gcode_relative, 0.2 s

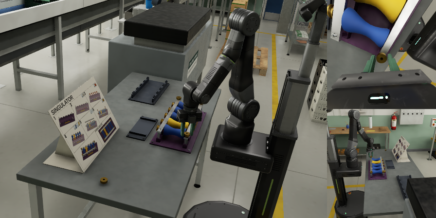R 296 154 89, 0 0 -100, -85 -53 0, 36. Base. Camera 86 1586 916, 21 -87 -44, -96 -27 9

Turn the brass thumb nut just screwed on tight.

G91 G1 X0.1 Y-0.1 Z0.1 A0.0 B0.0 C23.4 S36.1
